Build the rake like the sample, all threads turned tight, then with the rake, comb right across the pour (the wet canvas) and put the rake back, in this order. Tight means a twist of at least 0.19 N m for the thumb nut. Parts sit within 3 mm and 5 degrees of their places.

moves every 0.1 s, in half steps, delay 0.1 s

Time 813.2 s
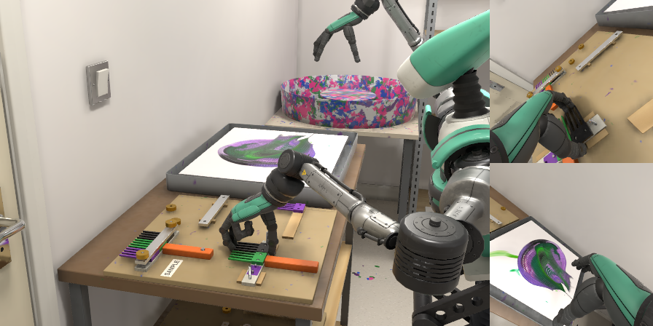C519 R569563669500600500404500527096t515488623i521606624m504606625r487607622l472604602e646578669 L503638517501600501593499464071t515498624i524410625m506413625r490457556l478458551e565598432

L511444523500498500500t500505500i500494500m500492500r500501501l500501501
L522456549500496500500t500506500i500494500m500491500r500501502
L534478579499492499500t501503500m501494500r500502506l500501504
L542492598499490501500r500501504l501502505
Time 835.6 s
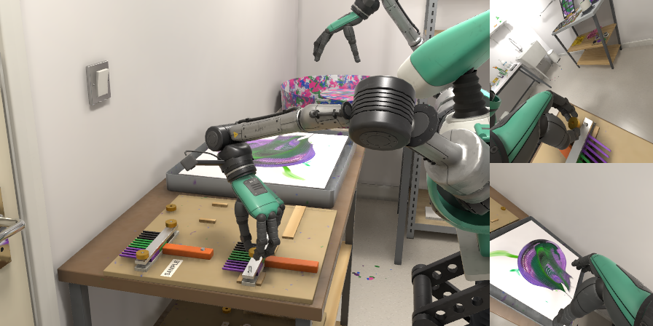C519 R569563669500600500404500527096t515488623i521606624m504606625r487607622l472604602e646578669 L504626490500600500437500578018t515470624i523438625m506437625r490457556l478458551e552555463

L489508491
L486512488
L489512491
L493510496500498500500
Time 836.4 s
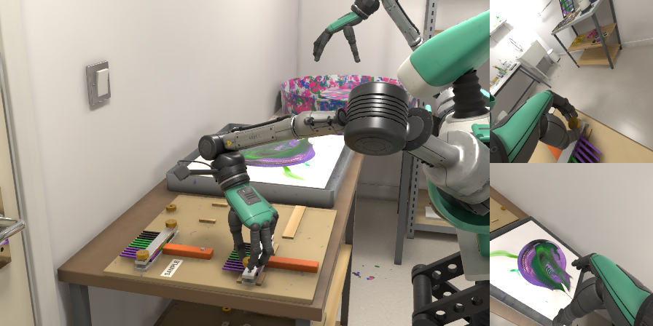C519 R569563669500600500404500527096t515488623i521606624m504606625r487607622l472604602e646578669 L501630488500600499436500577018t515470624i523437626m506436625r490457556l478458551e550557464

L501510501
L501512501t501488497i499506498
L500510500t501489497
L499506499
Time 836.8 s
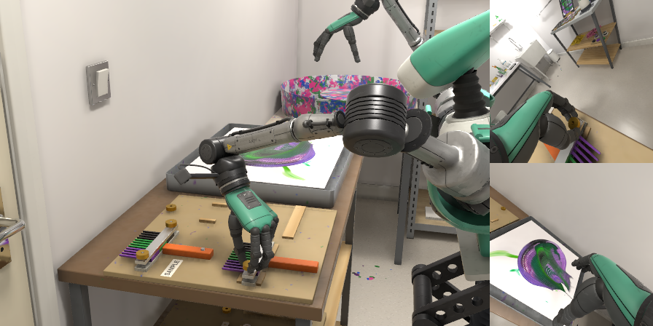C519 R569563669500600500404500527096t515488623i521606624m504606625r487607622l472604602e646578669 L501632488500600499436500577018t515470624i523438625m506436625r490457556l478458551e550558464

hold
L501502499t502488497
Lt502489497
Lt502488497
L500502500501522499500t502485496i499506498m500508497
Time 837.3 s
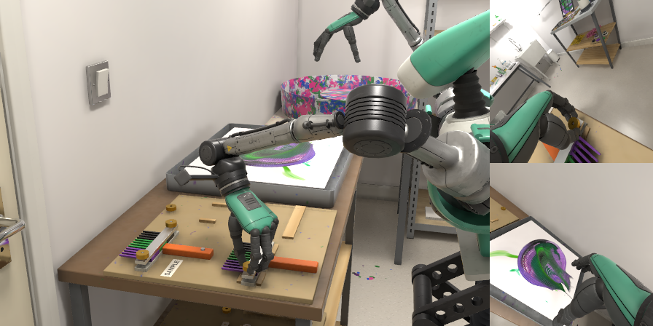C519 R569563669500600500404500527096t515488623i521606624m504606625r487607622l472604602e646578669 L501633488500600499436500577018t515470624i523438625m506437625r490457556l478458551e550558464

L500502500501566499500t502483495i499507498e509514466
L501504501501600499500t501483495e518528438
L501504501500614500500e526540423
L501504501500616500500e534552414
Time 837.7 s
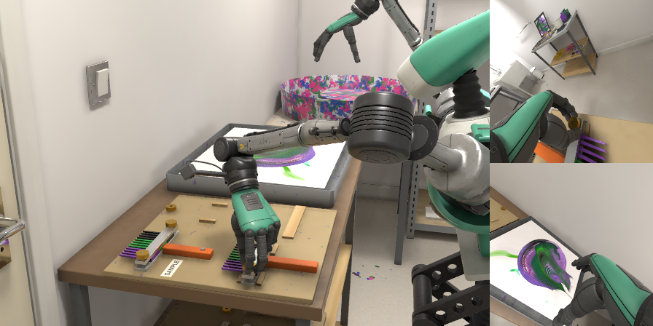C519 R569563669500600500404500527096t515488623i521606624m504606625r487607622l472604602e646578669 L501633488500600500471500596017t516470624i523438625m507437625r490457556l478458551e552561457

L501504501500616500500e543562412
L501504504500616500500e553580408
L501504504500616500500
L501504501503616500500t500486495e581588417
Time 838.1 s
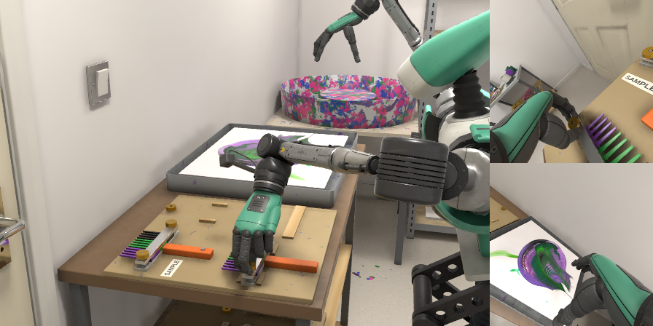C519 R569563669500600500404500527096t515488623i521606624m504606625r487607622l472604602e646578669 L501633488500600500551500586017t515469624i523438625m507436625r490457556l478458551e560573439

L503504503503618500500
L503504503501618501500
L503504503501616501500
L503504503501614501500t502484496m499509497
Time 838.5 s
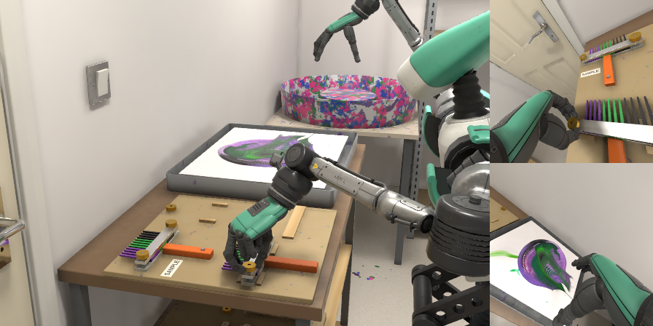C519 R569563669500600500404500527096t515488623i521606624m504606625r487607622l472604602e646579669 L501633488500600500598500520017t514469624i523438625m506436625r490457556l478458551e577590424

L501504501501610501500
L501504501503608500500
L500504500503606500500
L500504500503606500500
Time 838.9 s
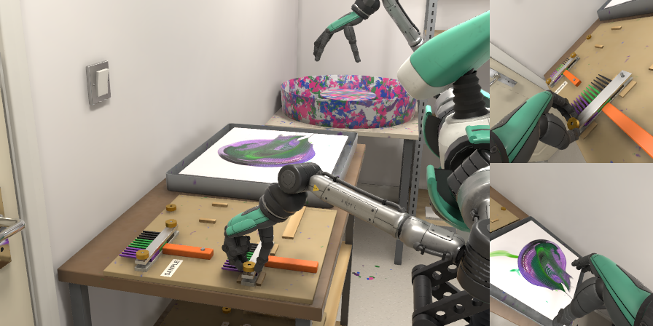C519 R569563669500600500404500527096t515488623i521606624m504606625r487607622l472604602e646579669 L501633488500600499583500444017t514470624i523439625m506437625r490457556l478458551e586597421

L500504500501610499500t503485495i500505498m500507497
L500504500501614499500e431452530
L499504499501616499500t501486496m500506498
L499502499501616499500t500484495
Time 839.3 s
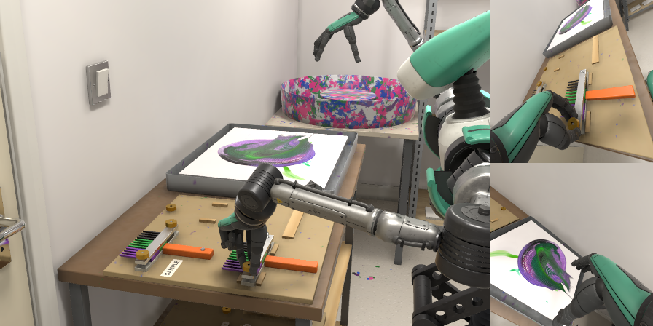C519 R569563669500600500404500527096t515488623i521606624m504606625r487607622l472604602e646578669 L501633488500600500519499402017t516470624i524439625m505438624r490457556l478458551e576590425

L500502500501616499500t500483495i498506498
L500502500501618499500m500507497e415468570
L499502501500618500500
L499502501500616500500
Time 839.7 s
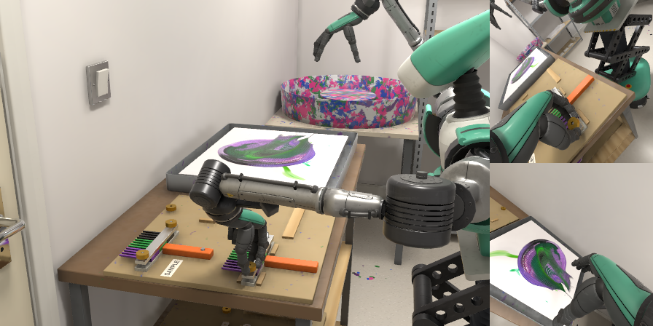C519 R569563669500600500404500527096t515488623i521606624m504606625r487607622l472604602e646578669 L501633488500600500440500420017t516470624i523439625m505438625r490457556l478458551e559583438

L499502501499616499500e446478571
L499500501499616499500
Re500500500 L499500501499616499500t498484495i499507498m500507498e473460556
L499500501499610499500e485450548
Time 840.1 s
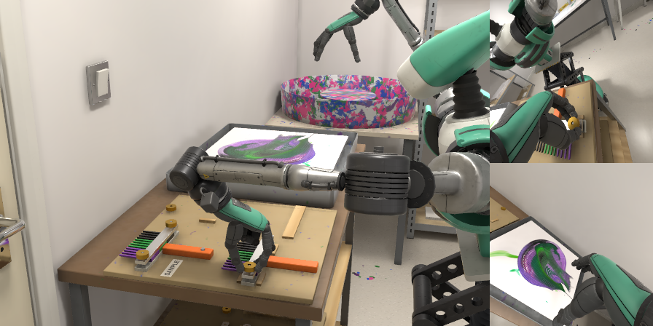C519 R569563669500600500404500527096t515488623i521606624m504606625r487607622l472604602e646578669 L501633488499600500400499490017t516470624i523438625m505437625r490457556l478458551e548578451

L500500500499572499500
hold
Lt499487496i500506498m501507497
L500500500t499485496i499507498
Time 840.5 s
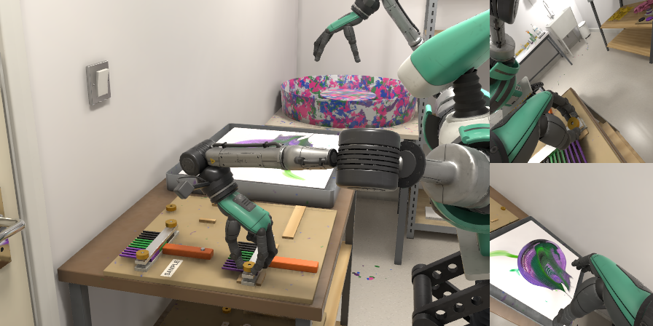C519 R569563669500600500404500527096t515488623i521606624m504606625r487607622l472604602e646578669 L501633488500600500409500541017t515470624i523438625m506437625r490457556l478458551e547572457

Lt499488497i499505499m500506498
L500500500500502500500t500496499i499502499m499502499
Lt501500500i500499500m499500500
L500494500t501501500i500498500m500499500e500490506
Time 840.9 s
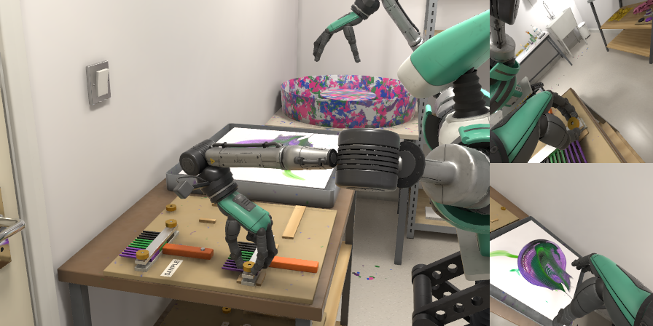C519 R569563669500600500404500527096t515488623i521606624m504606625r487607622l472604602e646578669 L501633488500600500409500542018t514470624i523438625m506436625r490457556l478458551e547572457

L500486500t501502500i500498500m500498500e501484507
L500484500500498500500t500502500i500497500m500498500e506486503
L501488501t500505500i500494500m500494500r500501501l500501501e501490504
Lm500495500r500503503e500496503
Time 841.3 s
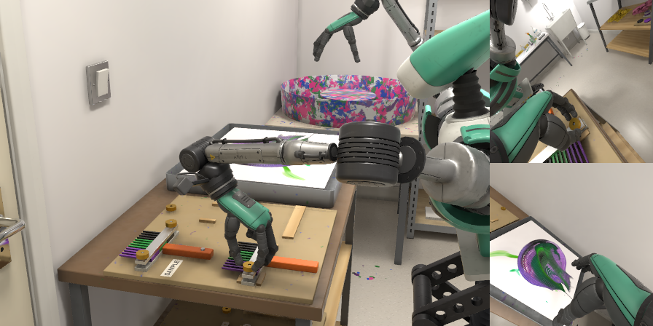C519 R569563669500600500404500527096t515488623i521606624m504606625r487607622l472604602e646578669 L501631488500600500409500542022t515472624i523436625m506434625r490457556l478458551e547570458

Li500496500r500502506l501502505
Ll501501504
Lt500501500i500499500r500500503l501502504
L500498500500494500500m501500500r500500502l501502503
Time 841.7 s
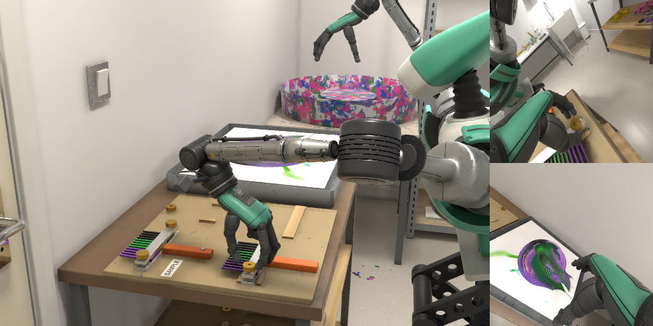C519 R569563669500600500404500527096t515488623i521606624m504606625r487607622l472604602e646578669 L501631488501600500409501541032t515476624i523430625m506429625r490460561l479460555e547569458

L500498500500458500500r500500502l500501503
L500500500500420500500r500500502l500500502
L500502497500400500500r500500502
L501502499500396500500r500500502l500499501e522532448
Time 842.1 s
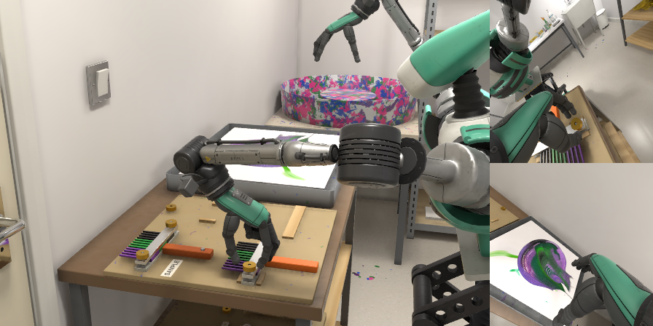C519 R569563669500600500404500527096t515488623i521606624m504606625r487607622l472604602e646578669 L501631489501600500401501514032t515477624i523430625m507429625r490460564l479462558e547571457

L501500499500396500500
L501500499501396501500e545534429
L503500500501396501500
L503500500500396500500e565540424
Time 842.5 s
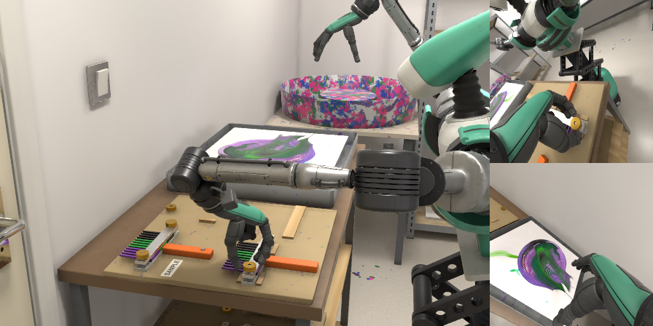C519 R569563669500600500404500527096t515488623i521606624m504606625r487607622l472604602e646578669 L501631488500600500418500442033t515477624i523430625m507429625r490460566l478461559e553577445

L501498501501396501500
L501498501500396503500
L501498501500396503500
L501498501501396501500
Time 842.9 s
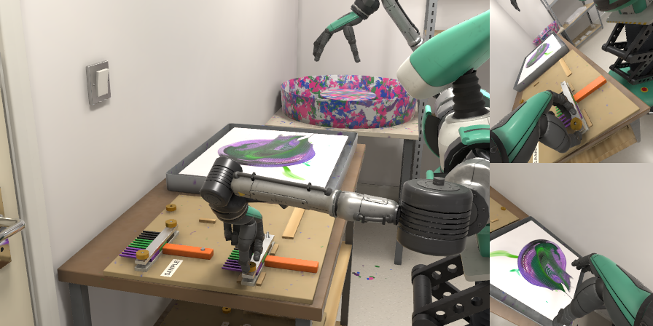C519 R569563669500600500404500527096t515488623i521606624m504606625r487607622l472604602e646578669 L501631488501600500481500402033t515477624i523430625m507429625r490460566l478461559e568585430

L501500501501396501500
L503498503501402501500
L503498503501438501500
L500498503501476501500
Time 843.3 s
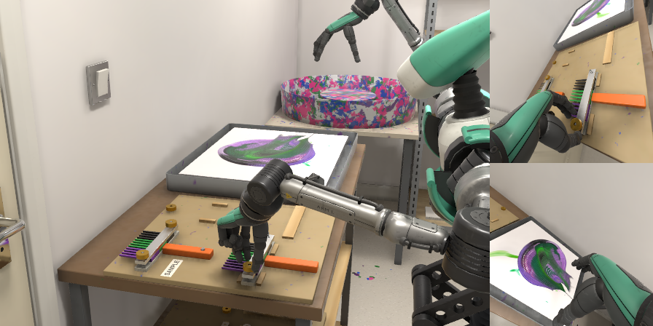C519 R569563669500600500404500527096t515488623i521606624m504606625r487607622l472604602e646578669 L501631488500600500552500415033t515477624i523430625m507429625r490460566l478461559e582594422

hold
hold
L501500499499458499500
L503500500499416499500
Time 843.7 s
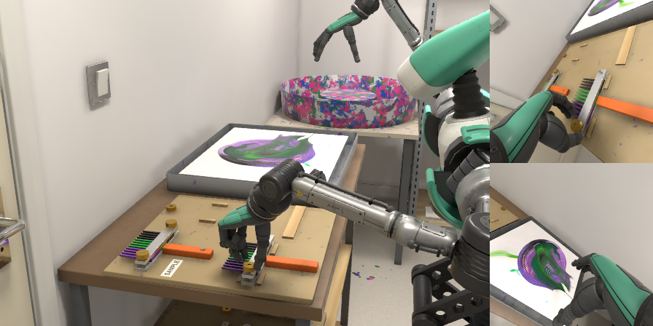C519 R569563669500600500404500527096t515488623i521606624m504606625r487607622l472604602e646578669 L501631488499600501561501421033t515477624i523430625m507429625r490460566l478461559e584594422

L501498501500398500500
L500498503500396500500
L499500501500396500500
L499498501499396501500
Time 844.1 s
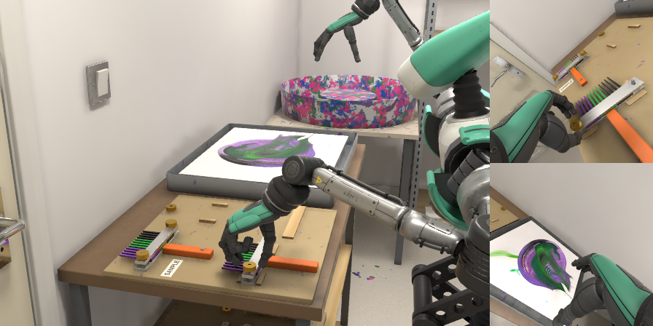C519 R569563669500600500404500527096t515488623i521606624m504606625r487607622l472604602e646578669 L501631488500600500597500475033t515477624i523430625m507429625r490460566l478461559e584595422

Re501500499 L499498499497394500500e426450535
L500498500497394500500
L499496499497394500500e417436561
L500500500499394499500
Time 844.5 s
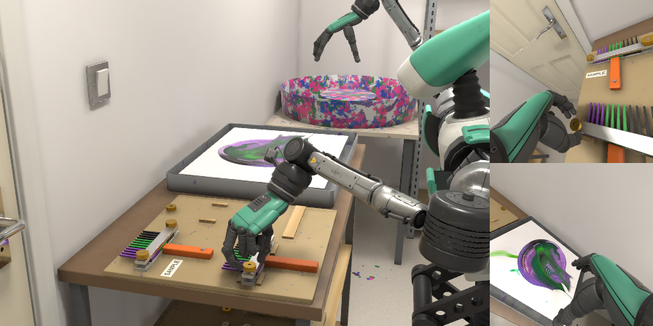C519 R569563669500600500404500527096t515488623i521606624m504606625r487607622l472604602e646578669 L501630488499600501588500548033t515477624i523430625m507429625r490460566l478461559e571586428

L499498499499394499500
L500500497497396497500e435468571
L500500497497396497500e448460570
L500498500499402499500e460460563
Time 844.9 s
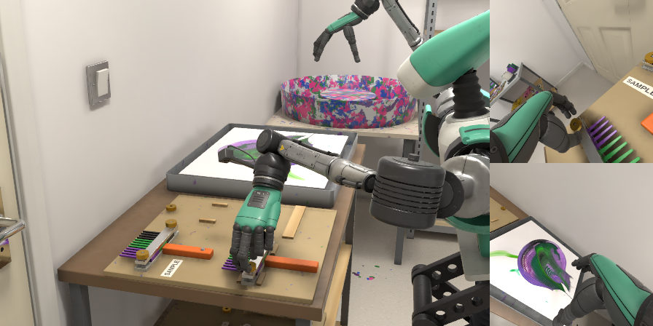C519 R569563669500600500404500527096t515488623i521606624m504606625r487607622l472604602e646578669 L501631488500600500531500595033t515477624i523430625m507429625r490460566l478461559e556577442

L500496500499436501500
hold
hold
L501500499501500499500
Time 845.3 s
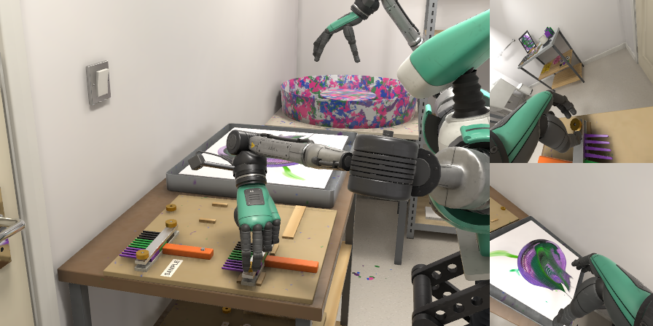C519 R569563669500600500404500527096t515488623i521606624m504606625r487607622l472604602e646578669 L501631488499600499484501599033t515477624i523430625m507429625r490460566l478461559e551572450

hold
hold
L500504500
L500508500
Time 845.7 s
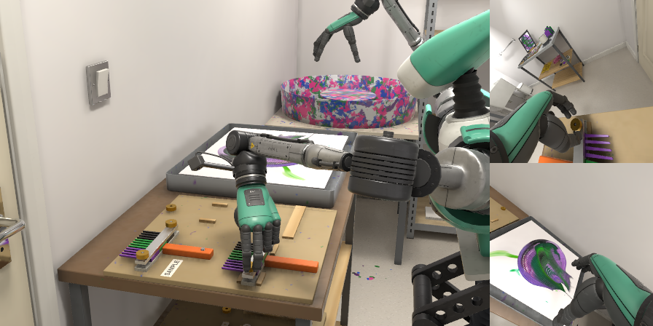C519 R569563669500600500404500527096t515488623i521606624m504606625r487607622l472604602e646578669 L501631488500600500484500599033t515477624i523430625m507429625r490460566l478461559e551573450

L500512500
L501514501e498496504
L501514501
L500508500
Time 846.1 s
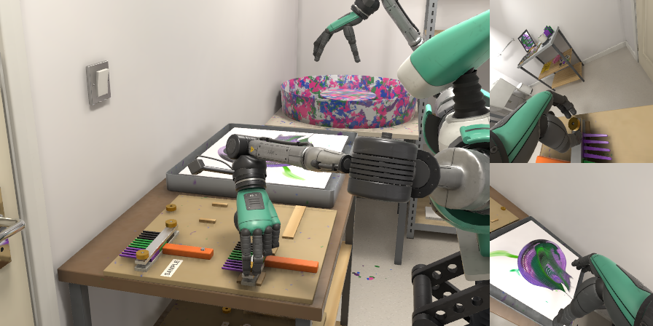C519 R569563669500600500404500527096t515488623i521606624m504606625r487607622l472604602e646578669 L501633488500600500484500599033t515477624i523430625m507429625r490460566l478461559e551573450

L500506500
hold
hold
L500502497t500499500i500502500m500503500
L502498496t500496500i500507500m500505500
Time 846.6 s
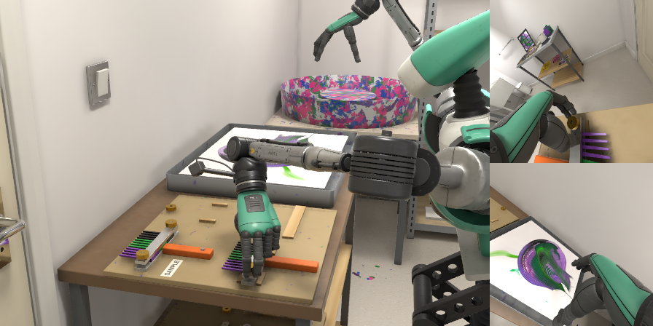C519 R569563669500600500404500527096t515488623i521606624m504606625r487607622l472604602e646578669 L501634489500600500484500599032t515476624i523430625m507429625r490460566l478461559e551573450

Li500504500m500505500
L501498499t500496500i500504500m500505500
Lt500496500i500504500m499500500
L500498500500508500500t500497499i500501500m500501499
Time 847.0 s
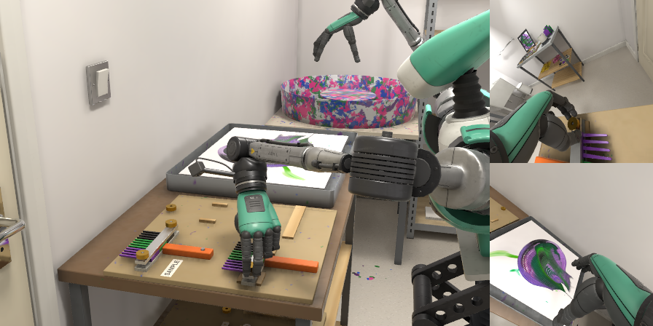C519 R569563669500600500404500527096t515488623i521606624m504606625r487607622l472604602e646578669 L501634488500600500484500599024t515474624i523435625m507434625r490460566l478461559e551573450

L500498500500546500500t501491498i500503499m500503498r500500498l501500498
L501500499500586500500t501485496i499506498m500507497r500500497
L504500499500608500500t501486496l501500497e554514435
L503498500500612500500t500485496i499507498m499507498r500500497
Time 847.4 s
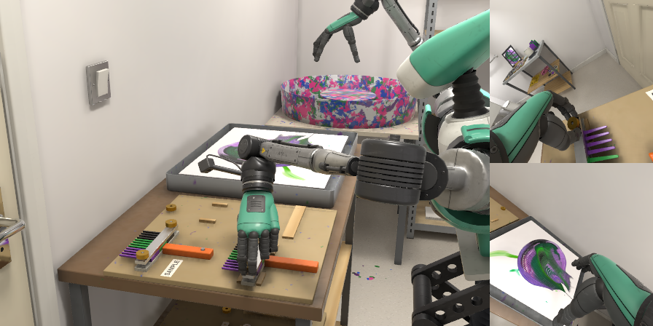C519 R569563669500600500404500527096t515488623i521606624m504606625r487607622l472604602e646578669 L501634488500600500515500599019t516470624i524437625m506436624r490460564l479461558e554574445

L501500501500614500500i499508498r500500497l500500498
L501500501500612500500t499487496r500500497l500500498
L501498499503612500500m501508498r500500497l500499498
L501498499503614500500t499487496l500499498
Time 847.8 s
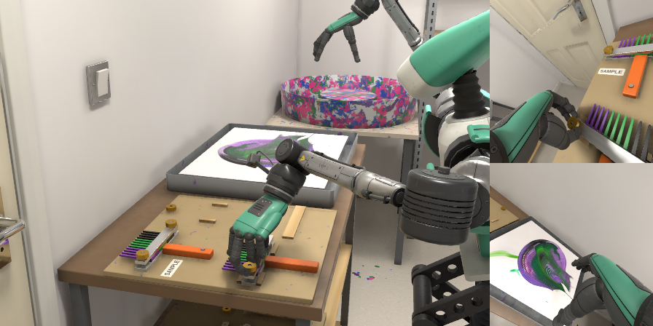C519 R569563669500600500404500527096t515488623i521606624m504606625r487607622l472604602e646578669 L501633488500600499582500557017t516469624i524438625m505437624r490460561l479461555e569582430

L501500499501614501500r500499497l500499498
L501500499501612501500
L501500499503610500500
L499500499503608500500r499499499l500499499
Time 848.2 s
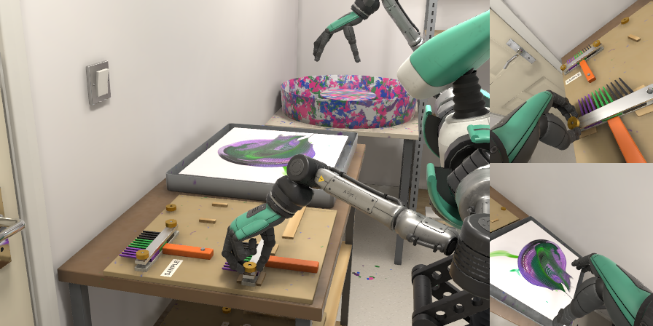C519 R569563669500600500404500527096t515488623i521606624m504606625r487607622l472604602e646578669 L501633488500600499598500479017t516470624i524438625m506437625r490459558l479460552e584596422

L499500499503608500500
L499500499501608499500
L497500497501608499500t499486496i499506498r500499499l500499499
L497500497501610499500
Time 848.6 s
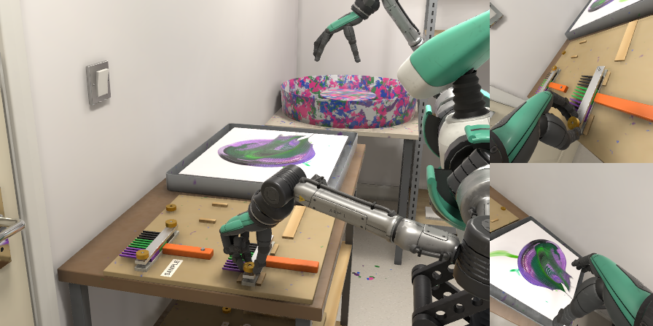C519 R569563669500600500404500527096t515488623i521606624m504606625r487607622l472604602e646578669 L501633488500600499554500416017t516470624i524438625m506437625r490459557l478459552e583595422

L499500499501612499500
L499498499500614497500e413452556
L497498500500614497500
L499498501500614497500e414464572
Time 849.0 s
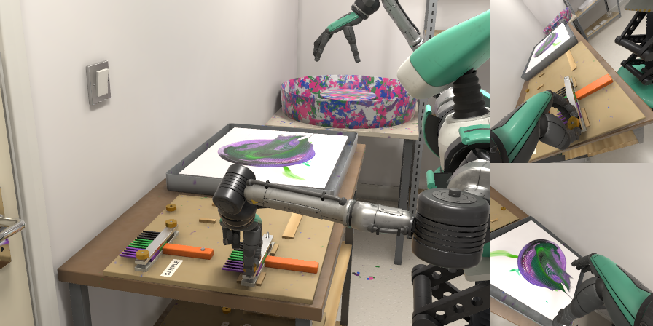C519 R569563669500600500404500527096t515488623i521606624m504606625r487607622l472604602e646578669 L501633487499600500477500403017t516469624i524438625m506437625r490458556l478458551e568586430

L500500503500614497500
L500498503499614499500e433478575
L500498503499614499500
L500498503499612499500e459480561
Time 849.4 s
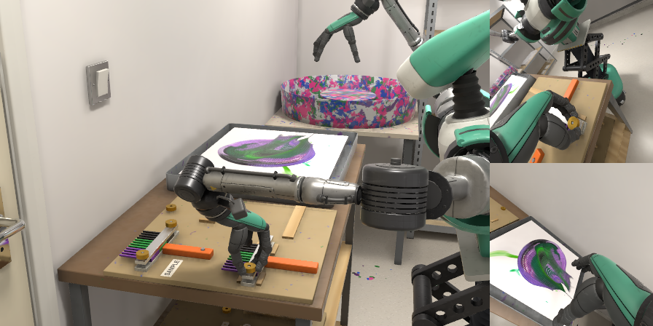C519 R569563669500600500404500527096t515488623i521606624m504606625r487607622l472604602e646578669 L501634487499600501413500450017t516470624i524438625m506437625r490458556l478458551e553580445

L500498503497612497500e472466555
L500498503496610498500e483454549
L500498503499578499500
L500498503499534499500t498486495i498506498m500507496r500499500
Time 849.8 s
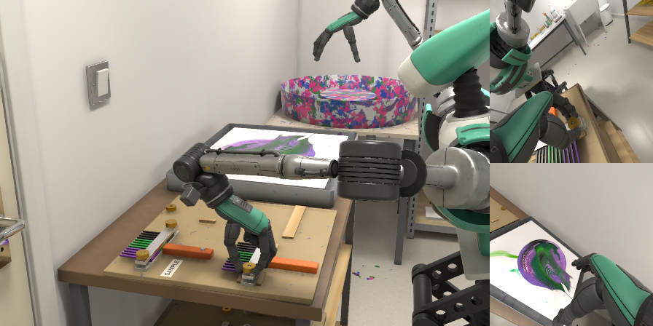C519 R569563669500600500404500527096t515488623i521606624m504606625r487607622l472604602e646578669 L501634488500600501404500528017t516470624i524438625m507437625r490458556l478458551e547574456

hold
hold
hold
hold
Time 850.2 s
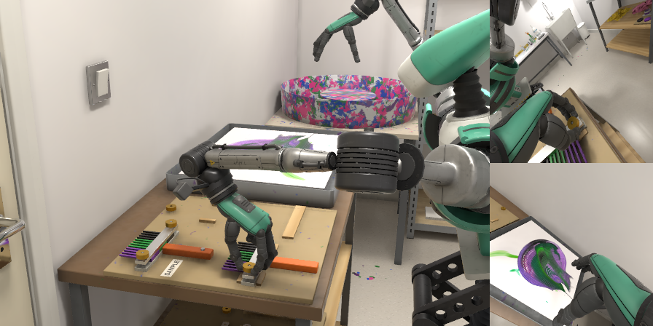C519 R569563669500600500404500527096t515488623i521606624m504606625r487607622l472604602e646578669 L501634488501600500409500542017t515469624i524438625m507436624r490457556l478458551e546573457

hold
L501496501e503490503
hold
hold
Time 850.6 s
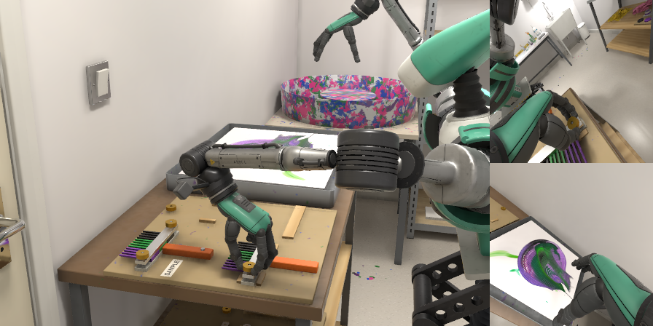C519 R569563669500600500404500527096t515488623i521606624m504606625r487607622l472604602e646578669 L501633488500600500409500542017t515469623i524438625m507436624r490457556l478458551e546572457

hold
Lt499489497i499505499m500507498
L501498499500494500500t500495499i500502499m500503499
L501498499500454500500t500501500i500499500m500499500
L503496497500408500500t500501500e509514478
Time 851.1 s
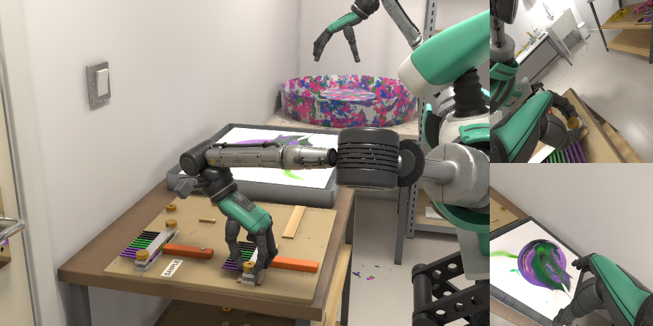C519 R569563669500600500404500527096t515488623i521606624m504606625r487607622l472604602e646578669 L501633488500600500409500541018t515470624i524438625m507436625r490457556l478458551e547572457

L503492497500384500500t500501500i500498500m500499500
L503488497500380500500t501501500i500498500m500498500
L504486499501378501500t500504500i500496500m500496500e548536420
L506490500501378501500t500503500m500496499
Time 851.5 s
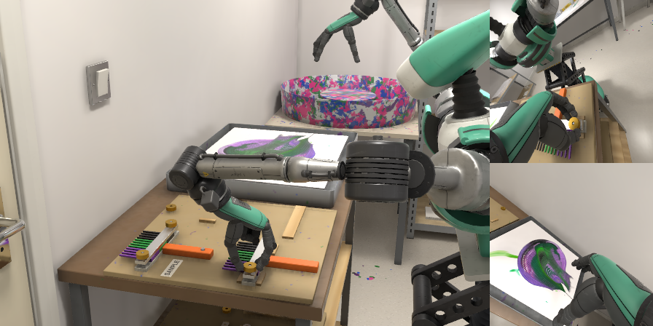C519 R569563669500600500404500527096t515488623i521606624m504606625r487607622l472604602e646578669 L501632488501600500405501468022t515472624i524435625m507434625r490457556l478458551e550575450

L504494499501380501500t500503500i500496500m500497500r500501502l500501502
L503496500501380501500t500502500r500503504
L501498501500380500500r500502506l501502505
L503498503501380501500i500499500r500500504l501503504
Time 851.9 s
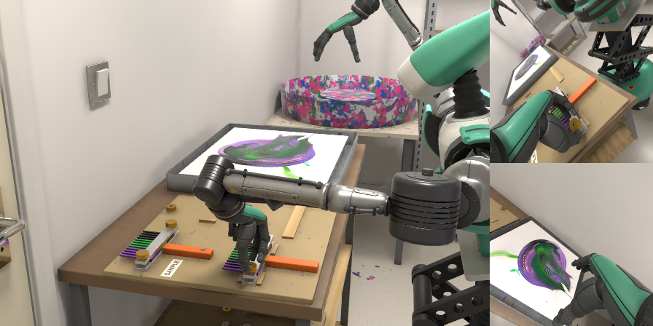C519 R569563669500600500404500527096t515488623i521606624m504606625r487607622l472604602e646578669 L502631488500600500464500407030t515475624i524431625m507430625r490459558l478459552e565583433

L503498503500382503500r500500503l501502505
L503498503500384503500r500500502l500501504
L501498504501388501500t500501500r500500502
L500498506501390501500i500499500r500500502
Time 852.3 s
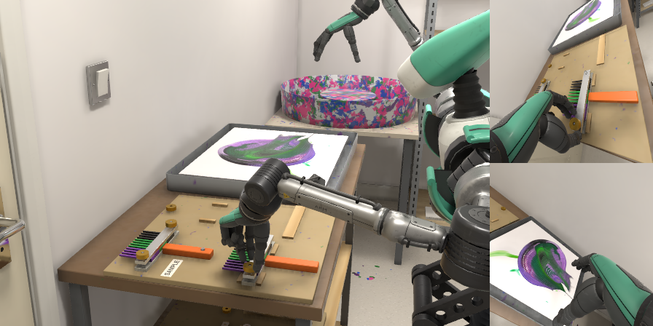C519 R569563669500600500404500527096t515488623i521606624m504606625r487607622l472604602e646578669 L502631488501600499547499412031t515476624i524430625m507430625r490459563l479461558e582593423

L498498504499390501500r500500502
L500498503499390501500
L500500503499388501500
L499500501499384501500
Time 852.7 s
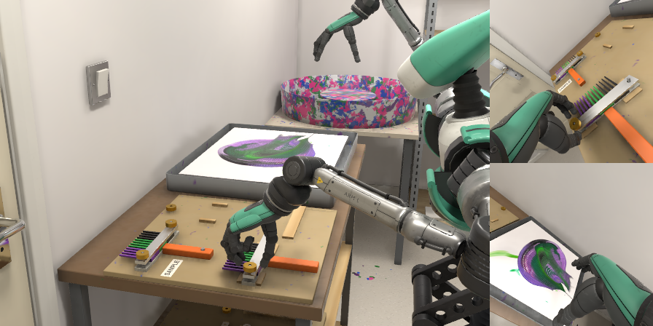C519 R569563669500600500404500527096t515488623i521606624m504606625r487607622l472604602e646578669 L502631488500600500596500471033t515477624i524429625m507430625r490459565l478461559e585595421

Re501500499 L497500500499380501500e414442541
L497498500497380500500
L499496499497378500500e405428572
L500500500497378497500
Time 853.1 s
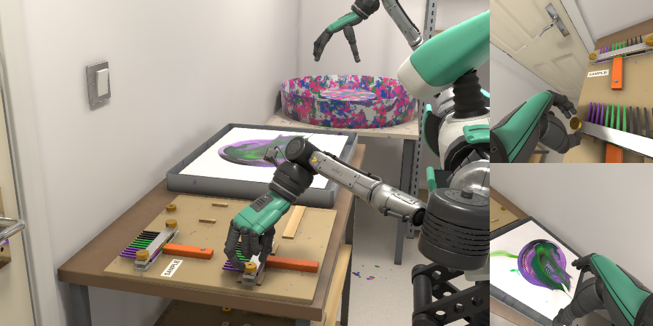C519 R569563669500600500404500527096t515488623i521606624m504606625r487607622l472604602e646578669 L502630488499600501585500553033t515477624i524429625m507430625r490459565l478461559e570585429

L499502499497378497500e420456582
L500506500497380497500e435462579
L501510499497380497500e449464574
L501510499499380499500e460466568
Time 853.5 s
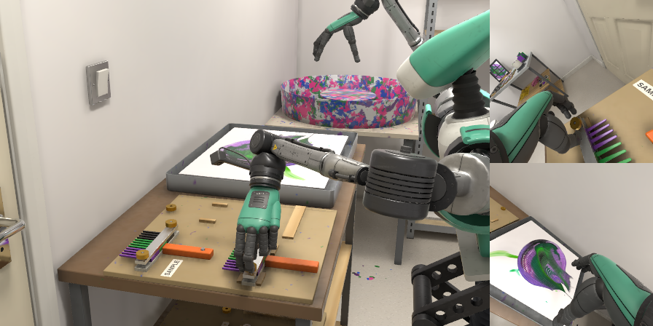C519 R569563669500600500404500527096t515488623i521606624m504606625r487607622l472604602e646578669 L502632489500600501514500599033t515477624i524429625m507430625r490459565l478461559e554575445

L500506500499406501500e475476549
L500502500499452501500
L501500499500486500500
L501498499
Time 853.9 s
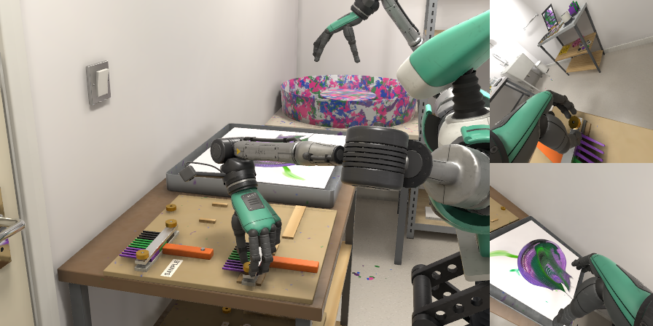C519 R569563669500600500404500527096t515488623i521606624m504606625r487607622l472604602e646578669 L502633489500600499452500588033t515477624i524429625m507430625r490459565l478461559e549571455

hold
hold
hold
L499502499
hold
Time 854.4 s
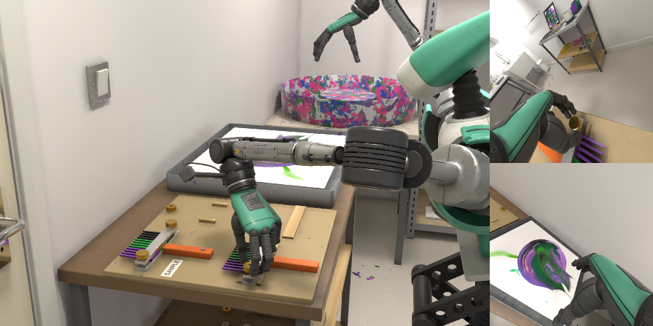C519 R569563669500600500404500527096t515488623i521606624m504606625r487607622l472604602e646578669 L502633489500600500451500587033t515477624i524429625m507430625r490459565l478461559e549571455

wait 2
Lt500496500i500504500m500504500
Lt500491500i500510500
Lt500494500i500506500m500504500
Li499504500m500504500
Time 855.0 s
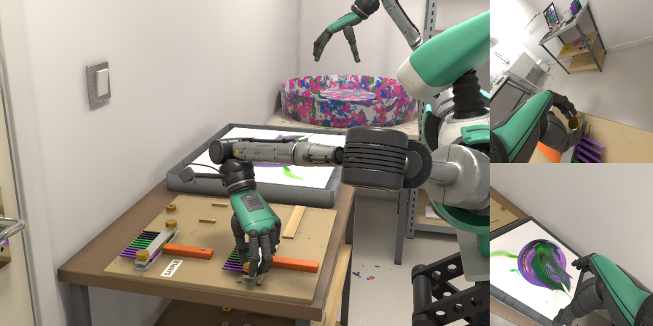C519 R569563669500600500404500527096t515488623i521606624m504606625r487607622l472604602e646578669 L501633489500600500451500587026t515473624i524433625m507433625r490459565l478461559e549571455

Lt500503500i499499500m500504500
L501498499500510500500t500501500i499500500m500499500
L501500499500550500500t501494499i500504499m499501499l501500499
L500500500501592499500t501487497i499507498m499504498r500500497l501500497
